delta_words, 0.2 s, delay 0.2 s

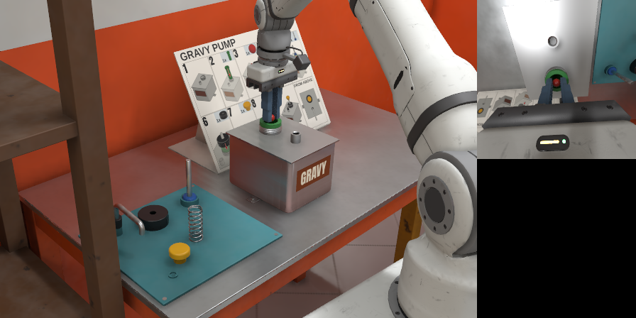R 75 551 1237, 0 100 0, -72 0 -69, 15. Base. Camera 1480, 0 47 88, 100 -1 0

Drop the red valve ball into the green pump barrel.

R down 1 tipaway 0 open 33 B500500500
